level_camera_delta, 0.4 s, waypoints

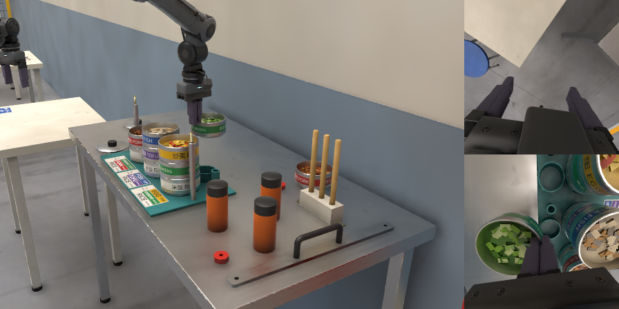R -112 424 1316, 0 100 0, -76 0 -65, 6. L -836 404 1727, 0 100 0, 84 0 -54, 94. Base. Camera 583, 0 38 93, 100 0 0

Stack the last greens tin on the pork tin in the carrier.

R436484561500483500494 L500500500 B500500500
